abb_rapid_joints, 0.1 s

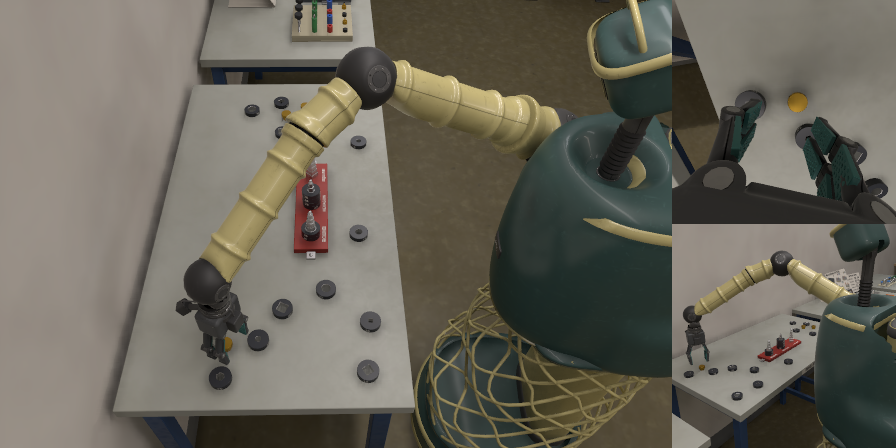R joints 121 -11 43 73 -36 -59 74, 782 233 79, -1 0 -100, -34 -94 0, 66. Torso joints 612. Base. Camera 509 769 1153, 5 -64 -77, -100 -8 1
MoveAbsJ [120.7,-10.7,42.9,73.3,-36.4,-58.8,73.9], vmax, fine, tool0;
g_MoveTo 66.2;
Set_torso [612.3];
Set_base [0.0,0.0,0.0];

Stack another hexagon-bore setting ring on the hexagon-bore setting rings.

MoveAbsJ [117.8,-14.9,42.3,66.4,-34.9,-59.9,75.0], vmax, fine, tool0;
Set_base [-0.1,0.0,0.0];
